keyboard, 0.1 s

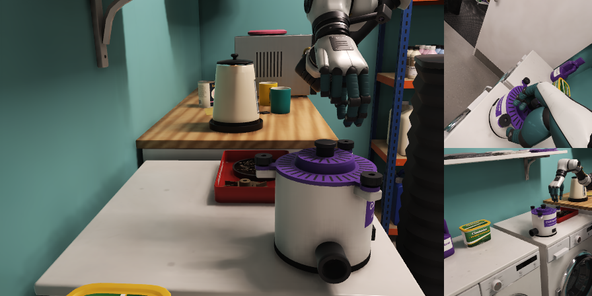R 215 142 663, 0 100 0, 3 0 -100, 41, tips 15 19 125, 24 75 125, 6 75 126, -10 40 66, -22 39 60. Base. Camera 354, -1 28 96, 100 3 0

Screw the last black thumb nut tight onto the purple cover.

> f8 s1
